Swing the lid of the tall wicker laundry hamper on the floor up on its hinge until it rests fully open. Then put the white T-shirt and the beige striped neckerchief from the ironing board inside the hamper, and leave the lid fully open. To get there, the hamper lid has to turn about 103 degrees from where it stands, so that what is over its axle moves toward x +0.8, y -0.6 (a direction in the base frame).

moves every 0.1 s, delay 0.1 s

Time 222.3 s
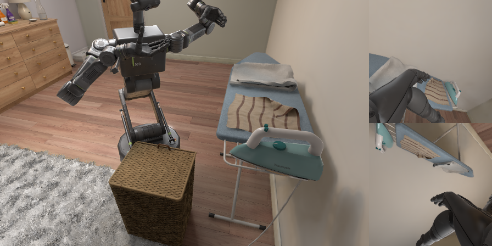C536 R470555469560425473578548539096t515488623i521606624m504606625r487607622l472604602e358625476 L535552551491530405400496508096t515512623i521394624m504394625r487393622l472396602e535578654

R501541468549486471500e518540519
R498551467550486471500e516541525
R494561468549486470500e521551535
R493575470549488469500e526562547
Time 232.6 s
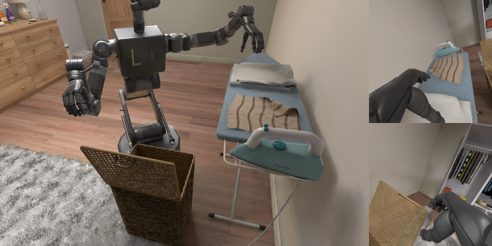C536 R398617433534586461498459409060t515509624i521584626m504584625r488585622l473587609e365658500 L585588531495596473471524593096t515512623i521394624m504394625r487393622l472396602e559591619

L520524487510512487500
L520524487510512487500
L520525487511513487500
L520525487511513487500
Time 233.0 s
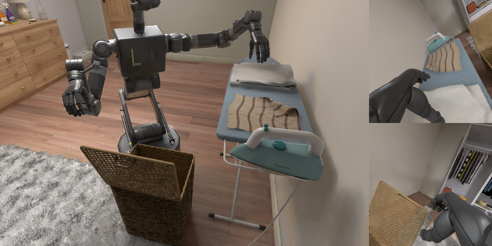C536 R398617433534586461498459409060t515509624i521584626m504584625r488585622l473587609e364658500 L593596528507599486489515598096t515512623i521394624m504394625r487393622l472396602e561592613

L519525488510513487500
L517524489509512488500
L514520491508510489500
L511515493507508492500
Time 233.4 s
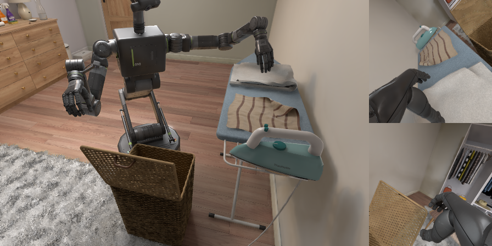C536 R398617433534586461498459409060t515509624i521584626m504584625r488585622l473587609e364658500 L602607524525597498510500600096t515512623i521394624m504394625r487393622l472396602e563595603

L506509495504504495500
hold
hold
hold
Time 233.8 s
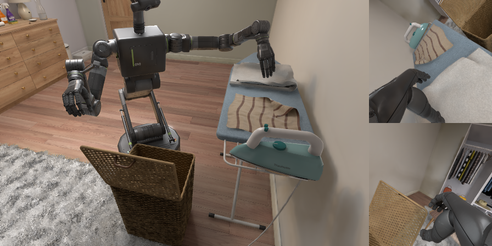C536 R398617433534586461498459409060t515509624i521584626m504584625r488585622l473587609e364658500 L605610523531595501515494599096t515512623i521394624m504394625r487393622l472396602e563595601

hold
R500502497
R500503496 L499502496
hold
hold
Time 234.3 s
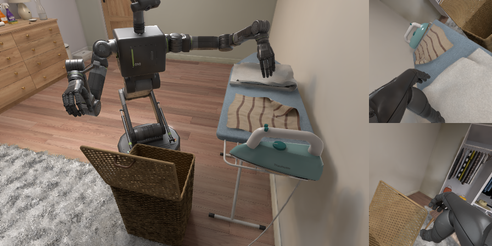C536 R398617433534585461498459409060t515509624i521584626m504584625r488585622l473587609e365658500 L605610522531595501515494599096t515512623i521394624m504394625r487393622l472396602e563595601

hold
L499504496
L497515491500501500500
L496526487500502500500
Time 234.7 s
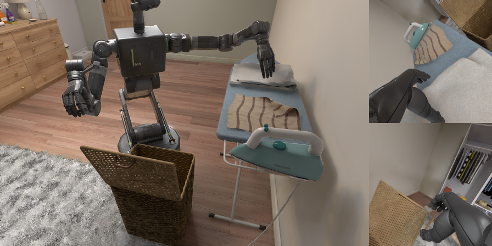C536 R398617433534586461498459409060t515509624i521584626m504584625r488585622l473587609e365658500 L604612521531595501515494599096t515512623i521394624m504394625r487393622l472396602e563596601

L496534487
L497535489500501500500
L498533493
L499528496
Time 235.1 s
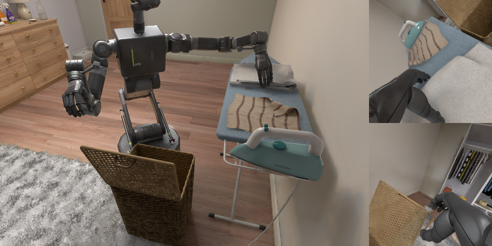C536 R398617433534586461498459409060t515509624i521584626m504584625r488585622l473587609e365658500 L603625517531595500517494598096t515512623i521394624m504394625r487393622l472396602e563599602

L500518498
L500511499
L501510499501501501500
L501509499t502496502i501503501m500504500r500504500l500503502
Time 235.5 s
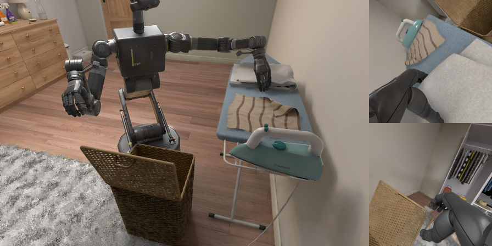C536 R398617433534585461498459409060t515509624i521584626m504584625r488585622l473587609e365658500 L603627517531595500517495598096t513513623i520394624m504394625r487393622l472396602e563599603

L501508498t502495502i501505501m500505500r500505500
Lm500505500r500505500l500503502
L501507499t502490502i501509501m500505500r500505500l500504502
Lt502494502i501510502m500505500r500505500
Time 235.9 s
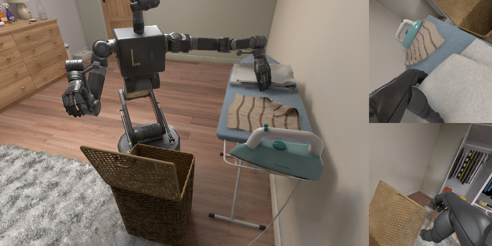C536 R398617433534586461498459409060t515509624i521584626m504584625r488585622l473587609e365658500 L603627517531595500517495598096t513513623i520394624m504399625r488399622l472399604e563599603

L501507499t502494502i501511502m500505500r500505500l500503501
L501507498i501510502m500505500r500505500
L501506499t502495502m500505500r500505500
Lt502499500i501510501m500505500r500505500l500504502
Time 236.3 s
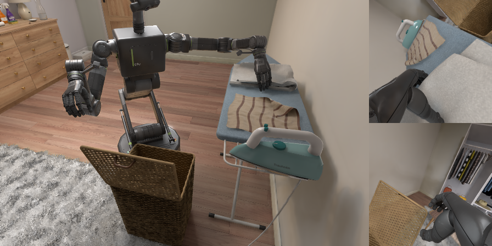C536 R398617433534586461498459409060t515509624i521584626m504584625r488585622l473587609e365658500 L603627517531595500517495598096t514513623i520399624m504406625r488406622l472403606e563599603

Lm500505500r500505500l501509504
Li501508501m500505500r500505500l501513503
Li501509501m500505500r500505500l500509501
Lt501498501m500505500r500505500l500504500
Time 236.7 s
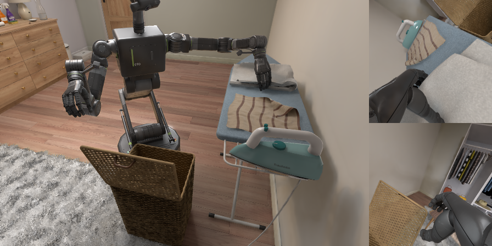C536 R398617433534586461498459409060t515509624i521584626m504584625r488585622l473587609e365658500 L603627517531595499517495598091t514514622i520403624m504412625r488412622l473415610e563599603

L500506499i501509501m500505500r500505500l500504500
Li501508501m500505500r500505500l500505500
Li501508501m500505500r500505500
Lm500505500r500505500l500504500
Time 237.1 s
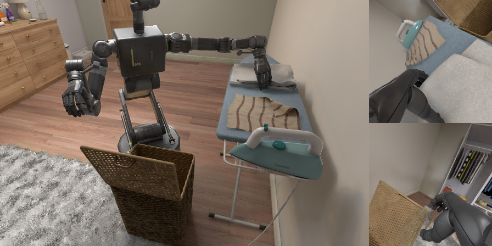C536 R398617433534586461498459409060t515509624i521584626m504584625r488585622l473587609e365658500 L603627517531595499517495598087t514514622i520407625m504419625r488419622l473421609e563599603

Lm500505500r500505500l500505500
Lm500505500r500505500l500505500
Lm500505500r500505500l500505500
Lm500505500r500505500l500505500
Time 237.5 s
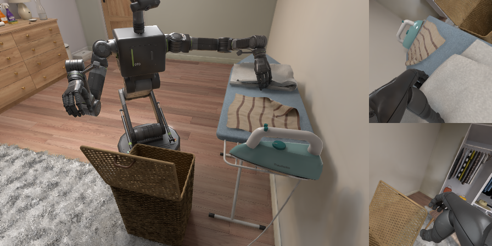C536 R398617433534586461498459409060t515509624i521584626m504584625r488585622l473587609e365658500 L603627517531595499517495598083t514514622i520408625m504425625r488425622l472426609e563599603

Li501502501m500505500r500505500l500505500
Lm500505500r500505500l500505500
Li501501500m500505500r500505500l500505500
Li501500500m500505500r500505500l500505500
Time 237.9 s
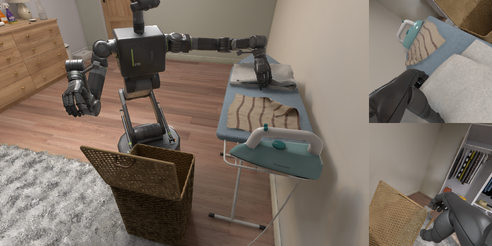C536 R398617433534586461498459409060t515509624i521584626m504584625r488585622l473587609e365658500 L603626517531595499517495598080t514514622i520407625m504431626r488432622l472433609e563599603

Lm500506500r500505500l500505500
Lm500506500r500505500l500505500
Lm500506499r500505500l500506500
Lm500506499r500505500l500506500
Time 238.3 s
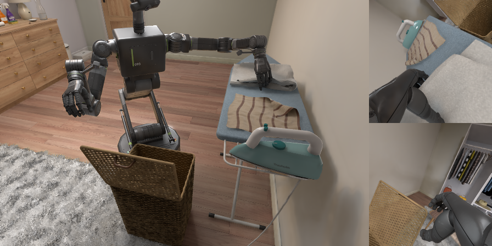C536 R398617433534586461498459409060t515509624i521584626m504584625r488585622l473587609e365658500 L603626517531595499517495598077t514514622i520407625m504437626r488439622l472440609e563599603

Lm500506499r500505500l501506500
Lm500505500r500505500l501506500
Lm500505500r500505500l500506500
Lm500506500r500505500l500505500
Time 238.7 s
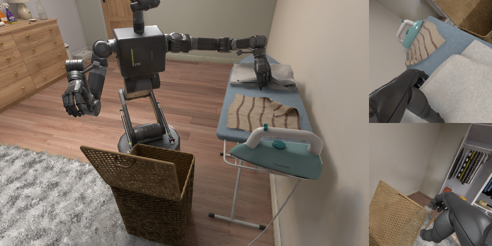C536 R398617433534586461498459409060t515509624i521584626m504584625r488585622l473587609e365658500 L603626517531595499517495598074t514514622i520407625m504442626r488445622l472448610e563599603

Lm500507499r500505500
Lm500507499r500505500
Lm500507499r500505500
Lt501496501i501502500m500505499r500501500l500499500
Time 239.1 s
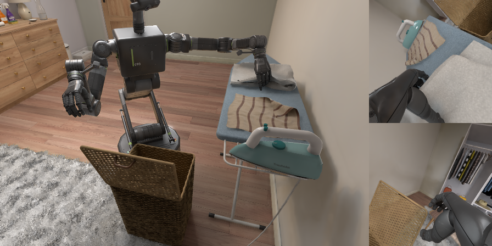C536 R398617433534586461498459409060t515509624i521584626m504584625r488585622l473587609e365658500 L603626517531595499517495598071t514514622i520407625m504449626r488451622l472451609e563599603

Lt501479505i501511501m500505497r500483500l500483500
Lt502459505i501523499m501511494r500484500l500484500
Lt503448502i501528498m501513493r500490500
Lt504455498i500521497r500499500l500498499
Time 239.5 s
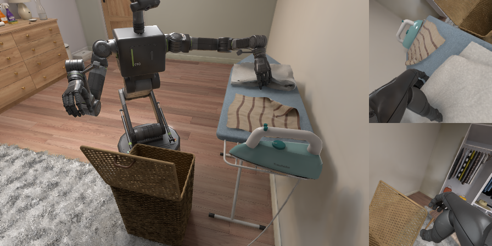C536 R398617433534585461498459409060t515509624i521584626m504584625r488585622l473587609e365658500 L603626518531595500517494598036t511494627i520428624m505458622r488437622l472436610e563599603

Lt505462494i500511498r500504500l500504500
Lt506470493r500505500
R500502497 L499508495t508461483i500517496m500506497r500507500l500506500
L499508496t509460482i500521494r500510500l500510500
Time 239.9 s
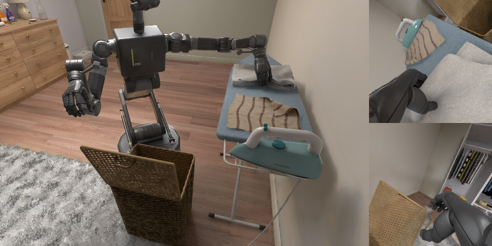C536 R398617433534586461498459409060t515509624i521584626m504584625r488585622l473587609e365658500 L603626518531595501517493598011t510476625i520443622m505457622r488443622l472440609e563599602

Lt508463483r500511499l500511500
Lt508467485i499508497
hold
L499502498r500501500
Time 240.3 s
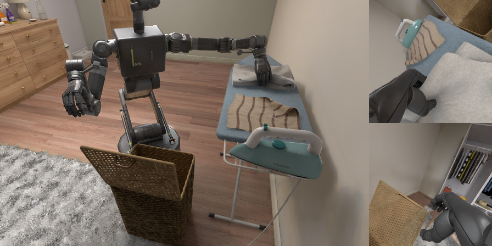C536 R398617433534586461498459409060t515509624i521584626m504584625r488585622l473587609e365658500 L603626517531595500517494598004t511472623i520452620m505455624r487453621l472451610e563599602

R500502498 L499492498i500507497
L497481497t507467486
L492470498499499502500
L485461498498499502500t505474490i499506498m500509495
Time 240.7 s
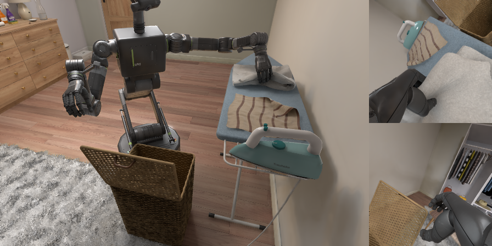C536 R398617433534586461498459409060t515509624i521584626m504584625r488585622l473587609e365658500 L602620517530595500517494598003t513471623i521451621m505454625r487452622l472451609e563598601

L479453497497499503500t504482494i499502500m500507497
L475448496497498503500t504488496i500499500m499505497
L474447497497498504500t503483495i500502499m499507497
L474448497498498504500t503480493i500506497m501508496
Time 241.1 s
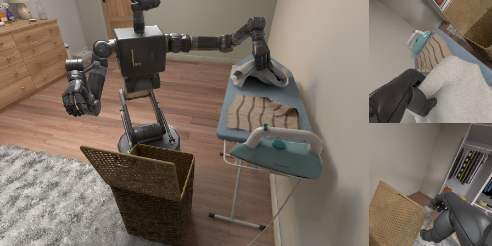C536 R398617433534585461498459409060t515509624i521584626m504584625r488585622l473587609e365658500 L593599517526596496515500599004t515470622i520448623m503454625r487453622l472451609e563594596

L475448497498498504500t503476491i500509496m502509495
L475448497497498503500t504473489i500511495m503509494e499483498
L474447497497498503500t504470486i499512494m503511493e499479496
L473448497497498504500
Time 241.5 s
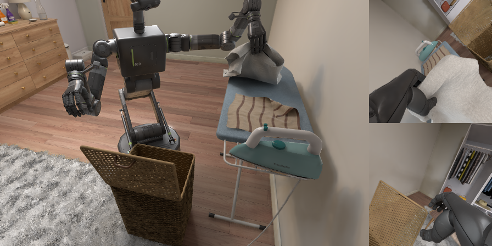C536 R398616433534585461498459409060t515509624i521584626m504584625r488585622l473587609e365658500 L582577516522597493512505599003t515469622i521449622m503454625r487453622l472451609e563586588

L471450495498498504500
L468451492497498504500
L464456489496498504500
L460462485496498504500e494478497
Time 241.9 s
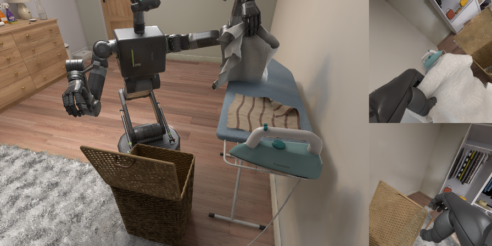C536 R398617433534586461498459409060t515509624i521584626m504584625r488585622l473587609e365659500 L569557514517598489509510599003t515469622i519448622m503454625r487453622l472451609e560576578

Re502497498 L456469480497498504500e495480500
L452478476497497504500e495485496
L449485472496497504500e496492494
L450495470496498504500e498500494
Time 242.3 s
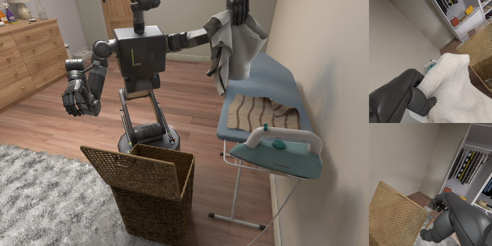C536 R398616433534585461498459409060t515509624i521584626m504584625r488585622l473587609e364658500 L553547507513598485505515599003t515469622i519448622m503454625r487453622l472451609e557569572

L450501468497498504500e498501494
L450506467497498504500
L450509467497498504500
L451509467496499504500
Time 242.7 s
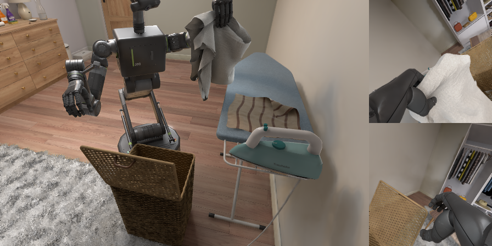C536 R398617433534586461498459409060t515509624i521584626m504584625r488585622l473587609e364658500 L530548493508598480501520598003t515468622i519448622m503454625r487453622l472451609e552567561

L450510467497499504500
L451510467497498504500
L451510467497498504500
L451510467497498504500e491500487
